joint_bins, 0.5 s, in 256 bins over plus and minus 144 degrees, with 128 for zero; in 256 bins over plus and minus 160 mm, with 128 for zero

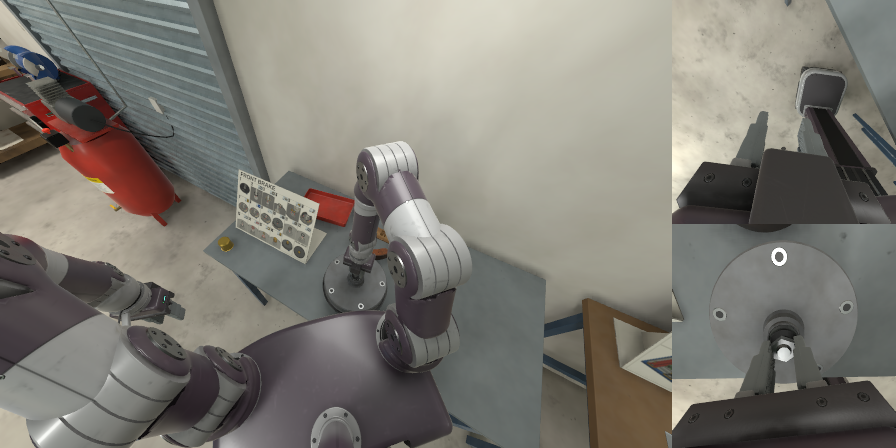R joints -3 25 39 116 -6 1 -136, 321 -174 172, 0 0 -100, -57 -82 0, 26. L joints 40 3 24 126 1 27 -44, 265 361 318, 1 0 -100, -6 -100 0, 40. Torso joints 919. Base. Camera 13 -17 926, 57 -15 -81, -25 -97 0

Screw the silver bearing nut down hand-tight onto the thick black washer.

128 127 132 125 130 128 131 30 128 129 127 129 128 128 128 109 128 128 128 128
